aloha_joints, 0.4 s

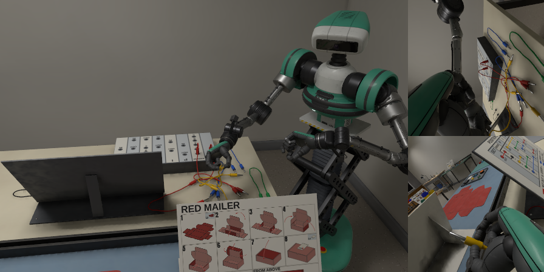R joints 53 4 -32 65 25 -31 79, 737 35 195, 39 85 -36, 91 -42 -1, 2, tips 18 34 107, 19 57 109, 6 45 63, -10 43 56, -22 42 51. L joints 27 50 -17 117 94 -56 -105, 506 126 216, 78 -36 -51, 41 91 0, 18, tips 17 -24 107, 17 -70 108, 6 -44 74, -10 -40 66, -21 -39 59. Torso joints 263. Base. Camera 1446 847 924, -54 -69 -48, -79 61 0
[0.476, 0.880, -0.295, 2.050, 1.647, -0.985, -1.833, 0.19, 0.017, -0.024, 0.107, 0.017, -0.070, 0.108, 0.006, -0.044, 0.074, -0.010, -0.040, 0.066, -0.021, -0.039, 0.059, 0.917, 0.077, -0.557, 1.132, 0.428, -0.542, 1.383, 0.02, 0.018, 0.034, 0.107, 0.019, 0.057, 0.109, 0.006, 0.045, 0.063, -0.010, 0.043, 0.056, -0.022, 0.042, 0.051, 0.263, 0.000, 0.000, 0.000]

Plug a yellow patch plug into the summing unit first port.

[0.477, 0.880, -0.296, 2.050, 1.647, -0.985, -1.833, 0.19, 0.017, -0.024, 0.107, 0.016, -0.070, 0.108, 0.006, -0.044, 0.074, -0.010, -0.041, 0.066, -0.021, -0.039, 0.060, 0.889, 0.069, -0.534, 1.142, 0.458, -0.457, 1.386, 0.00, 0.019, 0.043, 0.102, 0.020, 0.048, 0.104, 0.006, 0.045, 0.063, -0.010, 0.043, 0.055, -0.022, 0.042, 0.051, 0.263, 0.000, 0.000, 0.000]
